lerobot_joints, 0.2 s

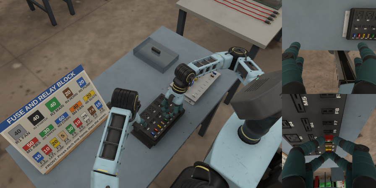R joints 67 47 -68 125 -91 77 75, 367 -40 94, -4 45 -89, -100 1 4, 13, tips 19 -15 130, 19 15 130, -19 6 129, -19 -5 129. L joints 121 57 -92 117 -64 103 -27, 379 203 254, 0 0 -100, 0 -100 0, 112, tips 19 66 131, 19 -66 131, -19 -66 131, -19 66 131. Torso joints 695. Base. Camera 96 441 1026, 39 -42 -82, -75 -66 -2
{"right_j1.pos": 66.8, "right_j2.pos": 47.2, "right_j3.pos": -68.3, "right_j4.pos": 125.2, "right_j5.pos": -91.1, "right_j6.pos": 77.0, "right_j7.pos": 74.7, "right_grip.pos": 12, "right_thumb_x.pos": 18.7, "right_thumb_y.pos": -14.5, "right_thumb_z.pos": 129.6, "right_index_x.pos": 18.6, "right_index_y.pos": 14.8, "right_index_z.pos": 130.2, "right_middle_x.pos": -18.6, "right_middle_y.pos": 5.8, "right_middle_z.pos": 128.8, "right_ring_x.pos": -18.6, "right_ring_y.pos": -4.7, "right_ring_z.pos": 128.9, "left_j1.pos": 121.4, "left_j2.pos": 56.9, "left_j3.pos": -92.3, "left_j4.pos": 116.7, "left_j5.pos": -63.6, "left_j6.pos": 103.4, "left_j7.pos": -27.4, "left_grip.pos": 100, "left_thumb_x.pos": 18.6, "left_thumb_y.pos": 66.1, "left_thumb_z.pos": 131.0, "left_index_x.pos": 18.6, "left_index_y.pos": -66.0, "left_index_z.pos": 131.1, "left_middle_x.pos": -18.6, "left_middle_y.pos": -66.0, "left_middle_z.pos": 131.1, "left_ring_x.pos": -18.6, "left_ring_y.pos": 66.1, "left_ring_z.pos": 131.0, "t1.pos": 695.4, "forward.pos": 0.0, "left.pos": 0.0, "turn_left.pos": 0.0}

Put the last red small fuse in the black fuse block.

{"right_j1.pos": 66.6, "right_j2.pos": 45.6, "right_j3.pos": -69.1, "right_j4.pos": 124.6, "right_j5.pos": -92.5, "right_j6.pos": 76.6, "right_j7.pos": 75.7, "right_grip.pos": 0, "right_thumb_x.pos": 18.7, "right_thumb_y.pos": -1.9, "right_thumb_z.pos": 124.2, "right_index_x.pos": 18.6, "right_index_y.pos": -7.5, "right_index_z.pos": 119.4, "right_middle_x.pos": -18.6, "right_middle_y.pos": -11.4, "right_middle_z.pos": 119.3, "right_ring_x.pos": -18.6, "right_ring_y.pos": 13.7, "right_ring_z.pos": 118.3, "left_j1.pos": 121.4, "left_j2.pos": 56.9, "left_j3.pos": -92.3, "left_j4.pos": 116.7, "left_j5.pos": -63.6, "left_j6.pos": 103.3, "left_j7.pos": -27.4, "left_grip.pos": 100, "left_thumb_x.pos": 18.6, "left_thumb_y.pos": 66.1, "left_thumb_z.pos": 131.0, "left_index_x.pos": 18.6, "left_index_y.pos": -66.0, "left_index_z.pos": 131.1, "left_middle_x.pos": -18.6, "left_middle_y.pos": -66.0, "left_middle_z.pos": 131.1, "left_ring_x.pos": -18.6, "left_ring_y.pos": 66.1, "left_ring_z.pos": 131.0, "t1.pos": 695.4, "forward.pos": 0.0, "left.pos": 0.1, "turn_left.pos": 0.0}
